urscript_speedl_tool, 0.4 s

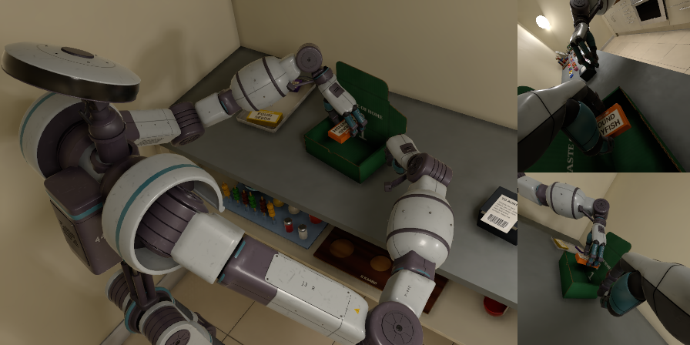R 209 1202 1165, -6 91 42, -13 -42 90, 0, tips 17 52 150, 31 66 154, 4 65 155. L 91 1225 1378, 13 99 9, -67 2 74, 53, tips 21 -21 153, 30 -94 155, 6 -95 154. Base. Camera 2215, -11 71 70, 99 15 0

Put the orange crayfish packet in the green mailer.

speedl(in_tool([0.000, 0.000, 0.000, 0.00, 0.00, 0.00]), a=5) # right
rq_move(254) # right
set_thumb([0.001, 0.020, -0.008]) # right
set_index([-0.001, -0.015, -0.006]) # right
set_middle([0.001, -0.007, -0.004]) # right
speedl(in_tool([0.021, 0.007, 0.164, -0.01, -0.01, 0.00]), a=5) # left
rq_move(172) # left
set_thumb([0.000, 0.000, 0.000]) # left
set_index([0.000, 0.000, 0.000]) # left
set_middle([0.000, 0.000, 0.000]) # left
set_base([0.000, 0.000, 0.000])
